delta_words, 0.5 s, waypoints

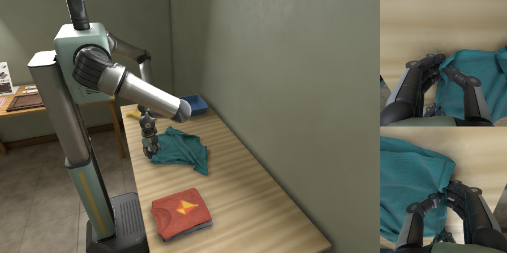R -219 877 974, 5 100 2, -94 5 -34, 1, tips 0 -6 142, 23 6 145, 0 12 147, -23 6 144. L -259 878 1141, 5 100 2, 96 -6 28, 0, tips 0 6 142, 23 -5 144, 0 -12 146, -23 -6 145. Base. Camera 897, 0 57 82, 100 0 0

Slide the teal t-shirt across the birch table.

R right 14 up 59 away 5 tipnear 1 tipleft 2 close 1t500507497i500498500m500492498r500498500 L right 9 up 57 away 3 tipnear 1 ccw 2 tipleft 2t500493498i500500500m500508498r500503500 B500500500
